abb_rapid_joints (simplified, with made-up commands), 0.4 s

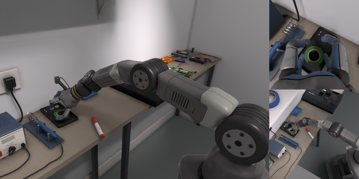R joints 46 73 47 55 25 59, 545 -435 55, 71 -24 -66, -65 -57 -49, 59, tips 0 -23 123, 34 0 124, 0 49 124, -49 0 124. Torso joints 143. Camera 326 336 545, -13 -88 -46, -99 11 6
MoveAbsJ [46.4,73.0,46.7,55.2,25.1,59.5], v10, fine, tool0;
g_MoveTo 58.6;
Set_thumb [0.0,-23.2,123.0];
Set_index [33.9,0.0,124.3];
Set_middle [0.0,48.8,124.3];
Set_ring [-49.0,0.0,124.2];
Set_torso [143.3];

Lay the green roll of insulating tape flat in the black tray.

MoveAbsJ [46.5,73.6,46.6,56.0,24.9,58.6], v20, fine, tool0;
g_MoveTo 44.0;
Set_thumb [0.0,-23.8,123.0];
Set_index [34.1,0.0,124.2];
Set_middle [0.0,41.4,124.2];
Set_ring [-42.4,0.0,124.4];
